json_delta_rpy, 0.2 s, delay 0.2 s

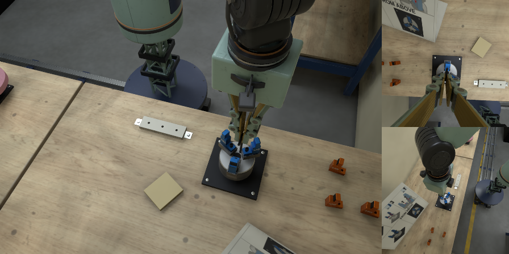R 550 -650 218, 0 0 -100, -100 8 0, 4. Camera 582 -992 778, -22 48 -85, 95 32 -6

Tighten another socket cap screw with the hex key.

{"arm": {"position": {"x": 0.9, "y": 1.2, "z": 0.5}, "rotation": {"roll": 0.0, "pitch": 0.0, "yaw": 18.2}, "grip": 0.00}}
